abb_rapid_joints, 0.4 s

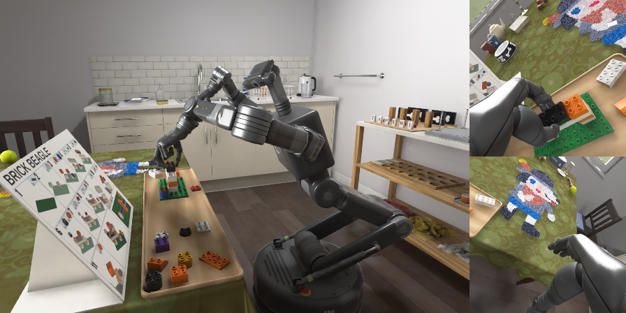R joints 147 62 -79 120 -86 98 -121, 474 -244 206, 0 0 -100, 100 0 0, 96, tips 15 -12 123, 21 106 124, 4 106 125, -13 107 122, -28 104 102. L joints 138 40 -99 107 75 -82 78, 608 155 95, 1 -1 -100, -98 -18 -1, 26, tips 15 -24 124, 24 -65 125, 7 -66 125, -10 -42 56, -22 -42 51. Torso joints 66. Base. Camera 507 1195 403, -13 -96 -27, -99 14 -2
T_ROB_R: MoveAbsJ [146.7,61.8,-78.9,120.1,-86.4,98.5,-121.5], vmax, fine, tool0;
T_ROB_R: g_MoveTo 96.0;
T_ROB_R: Set_thumb [15.0,-12.0,123.1];
T_ROB_R: Set_index [21.1,105.7,124.2];
T_ROB_R: Set_middle [4.0,106.3,125.3];
T_ROB_R: Set_ring [-12.5,106.7,121.6];
T_ROB_R: Set_little [-28.1,104.4,102.2];
T_ROB_L: MoveAbsJ [137.9,40.4,-99.2,106.7,74.6,-82.0,77.6], vmax, fine, tool0;
T_ROB_L: g_MoveTo 26.4;
T_ROB_L: Set_thumb [15.2,-24.2,124.0];
T_ROB_L: Set_index [24.0,-65.1,125.3];
T_ROB_L: Set_middle [6.7,-66.1,124.7];
T_ROB_L: Set_ring [-9.9,-42.0,56.2];
T_ROB_L: Set_little [-21.8,-41.7,50.7];
Set_torso [66.1];
Set_base [0.0,0.0,0.0];

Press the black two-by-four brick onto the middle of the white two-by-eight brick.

T_ROB_R: MoveAbsJ [146.6,61.8,-78.9,120.1,-86.4,98.4,-121.5], vmax, fine, tool0;
T_ROB_L: MoveAbsJ [137.7,40.3,-99.6,106.8,74.3,-81.6,78.0], vmax, fine, tool0;
T_ROB_L: g_MoveTo 11.6;
T_ROB_L: Set_thumb [17.2,-43.4,118.6];
T_ROB_L: Set_index [22.5,-54.2,122.1];
T_ROB_L: Set_middle [5.9,-57.5,121.8];
T_ROB_L: Set_ring [-10.4,-41.5,56.9];
T_ROB_L: Set_little [-21.3,-41.3,50.9];
